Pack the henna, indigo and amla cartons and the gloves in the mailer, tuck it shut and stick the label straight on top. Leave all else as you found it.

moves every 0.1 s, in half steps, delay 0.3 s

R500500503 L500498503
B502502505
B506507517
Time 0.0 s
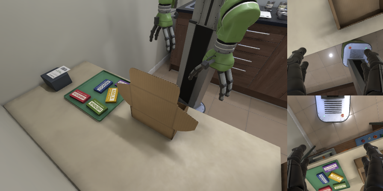C545 R523578431500600500556500417126t518426647i518574647m482574647r482426647e540540502 L564588354500600500444500583126t518574647i518426647m482426647r482574647e595547421

B512515535
B518522551
R503500490 B522528563
L503506490 B525531569
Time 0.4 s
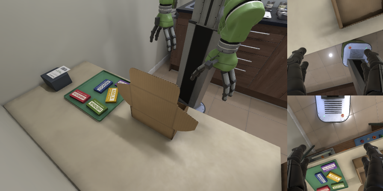C545 R526578424500600499561499421126t518426647i518574647m482574647r482426647e539540496 L571587350500600499439501579126t518574647i518426647m482426647r482574647e597547418

B525531571
B523529567
B520526559
B515520545
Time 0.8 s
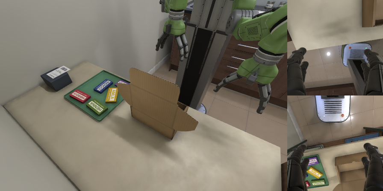C545 R538578395500600500576500434126t518426647i518574647m482574647r482426647e536540472 L596588331500600500424500566126t518574647i518426647m482426647r482574647e608547406

B510512529
hold
hold
hold
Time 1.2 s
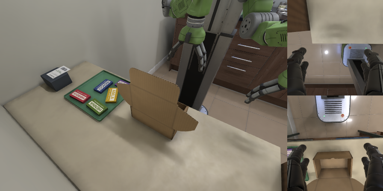C545 R548578381500600500583500444126t518426647i518574647m482574647r482426647e537540455 L614588324500600500417500556126t518574647i518426647m482426647r482574647e617547399

hold
hold
hold
hold
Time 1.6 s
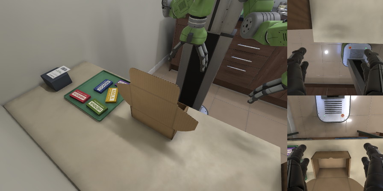C545 R547578382500600500582500443126t518426647i518574647m482574647r482426647e537540454 L612587326500600500418500557126t518574647i518426647m482426647r482574647e617547399

hold
hold
hold
R499504504e500506500 L500504503e500506500
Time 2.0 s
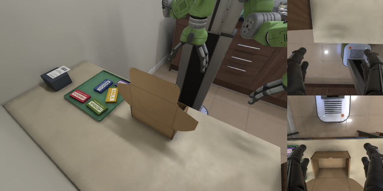C545 R547578381500600500582500443126t518426647i518574647m482574647r482426647e537540454 L613588325500600500418500557126t518574647i518426647m482426647r482574647e617547399

R500518503e500520500 L500518503e500520500
R500536500e500536500 L500536500e500536500
R500550500e500548500 L499550502e500548500
R499558502e500556500 L499556502e499554502
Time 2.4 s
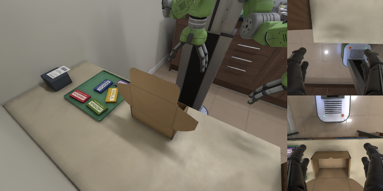C545 R547579382500600500582500443126t518426647i518574647m482574647r482426647e537542454 L613589325500600500418500557126t518574647i518426647m482426647r482574647e617549399

R500556503e500554500 L500554503e500552503
R500548503e500548500 L500546503e500548500
R500542503e500544500 L500542503e500544500
R500534503e500538500 L499534502e501540498
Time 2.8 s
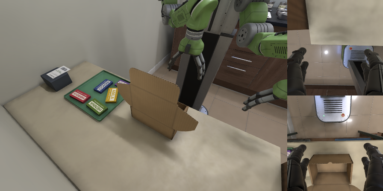C545 R547591381500600500582500443126t518426647i518574647m482574647r482426647e537553454 L613601325500600500418500557126t518574647i518426647m482426647r482574647e617559399

R500520503e500526497 L499522502e500528497
Re500510500
Re500502497 Le500502497
hold
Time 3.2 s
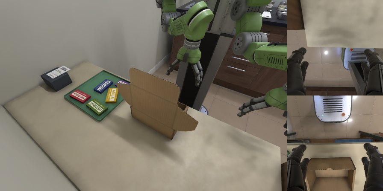C545 R547598382500600500582500443126t518426647i518574647m482574647r482426647e537560454 L613608325500600500418500557126t518574647i518426647m482426647r482574647e617567399

hold
R497500500 L500498500t500499500i500501500m500501500r500499500
R485502497500494500500t500506500i500494500m500494500r500506500 L494492491t500494500i500506500m500506500r500494500
R470504494500488500500t500512500i500489500m500489500r500511500 L483488478500502500500t500488500i500512500m500512500r500488500
R444508489500480500500i500489500m500489500r500511500 L471480465500510500500t500489500i500512500m500512500r500488500
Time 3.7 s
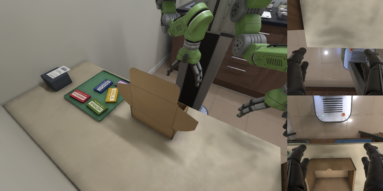C545 R547598382500600500582500443126t518426647i518574647m482574647r482426647e537561454 L613608325500600500418500557126t518574647i518426647m482426647r482574647e617568398

R421512483500472500500t500509499i500489499m500489499r500511499e492512487 L463478459500520500500t500491500i500511500m500511500r500489500e493476455
R401514481500464500500t500506500i500489500m500489500r500511500e488516479 L461478462500542503500t500494500i500511500m500511500r500489500
R393514481499460502500t500505500i500489500m500489500r500511500e485508477 L461482475500562503500t500495500i500511500m500511500r500489500
R389514490499460502500t500506500i500488500m500488500r500512500e491502489 L465488487499580504500t500495500i500511500m500511500r500489500e492492480
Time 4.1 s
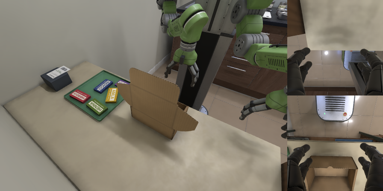C545 R539599380500600500588500452109t518438647i518563647m482563647r482437647e536561452 L609605320500600500420500560108t518562647i518438647m482438647r482562647e616564391

R388510502499458502500t500507500i500489500m500489500r500511500e480498483 L468492497499590504500t500493500i500511500m500511500r500489500
R387508513499458502500t500508500i500489500m500489500r500511500e489502492 L470494504501596506500t500492500i500511500m500511500r500489500e494494491
R386508519499458502500t500508500i500495500m500495500r500505500e477494491 L470496504501598506500t500492500i500511500m500511500r500489500
R386508519499460502500t500508500i500496500m500496500r500504500e473496486 L470494501500596507500t500491500i500512500m500512500r500488500
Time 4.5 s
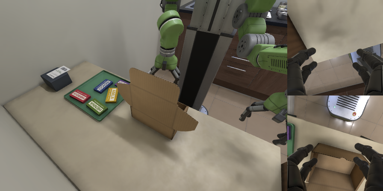C545 R517602376501600500598499479088t518445647i518549647m482549647r482451647e532562448 L601602314499600501456498590088t518555647i518451647m482451647r482549647e614563386

R388510519500460503500t500508500e468500480 L470496501500596507500t500491500i500512500m500512500r500488500
R387512513500458503500t500503500i500489499m500489499r500511499 L470496501498596506500t500491500i500512500m500512500r500488500
R387514508500458503500t500499500i500499500m500499500r500501500 L470494501497596508500t500490500i500513500m500513500r500487500
R386516502499458502500t500501500i500499500m500499500r500501500 L472496502499596509500t500488500i500506500m500506500r500494500
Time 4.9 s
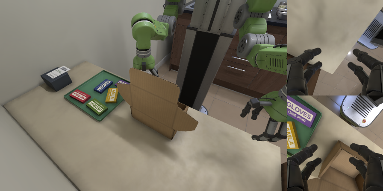C545 R494604379501600500600499508071t518455647i518542647m482542647r482458647e527561445 L595602315496600503523498597065t518545647i518464647m482464647r482536647e612564384

R389518494499458502500t500503500i500504500m500504500r500496500 L472496502499596509500t500488500i500506500m500506500r500494500
R388518484498458503500t500503500 L470496504497596508500t500487500
R391520474498458503500i500502500m500502500r500498500 L470494501496596509500t500497499i500508498m500508498r500492498
R394520466498458503500 L470494501495596511500t500490496i500518494m500518494r500482494
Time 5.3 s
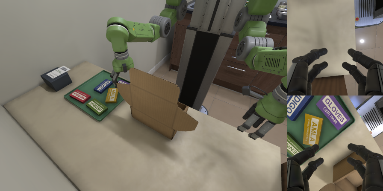C545 R470608380502600500593498537065t518457647i518538647m482538647r482462647e516559438 L588601315494600506580501560040t518532647i518476647m482476647r482524647e611564381

R399518460498460503500 L472496502495596511500t500498499i500502499m500502499r500498499
R409516459498464503500e458488470 L472496502495596511500t500491498i500507498m500507498r500493498e494464498
R421514463498468503500e434464451 L472494502495598511500t500501502i500491503m500491503r500510503e492464497
R443510474499476502500e451464462 L473494500492598511500i500493502m500493502r500507502e491482491
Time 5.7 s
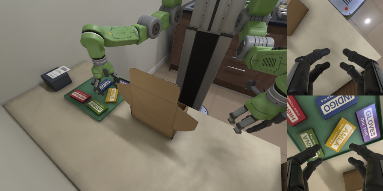C545 R448612375501600501578498563065t518459647i518540647m482540647r482460647e500555427 L582600315492599507600509496018t518521645i518487644m482487644r482513644e609563380

R464506482499484502500 L472498502494596513500e489498487
R487502491 L472494502492596514500e488494486
L472494502492596514500e489492487
R503498500e501502498 L473494500490596515500e488492489
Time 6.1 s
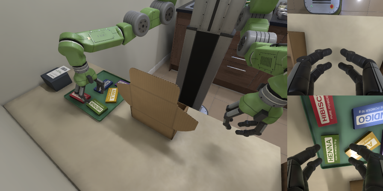C545 R433615368501600501563498577065t518459647i518540647m482540647r482460647e489549419 L576600315490599510573514433023t518520646i518481646m482481646r482519646e607558378

Re501500498 L472496502490596515500
R502500501 L472496502490596515500
L473496500490594515500
L473494500490588515500
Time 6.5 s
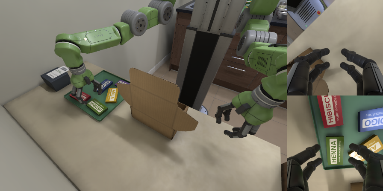C545 R432615367500600500562500578065t518459647i518540647m482540647r482460647e489548419 L570599314488599511513513402025t518521647i518479646m482479646r482520646e605557376

L477496501491578513500
L484496501493558510500
L490496503497540508500
L496498502498520503500
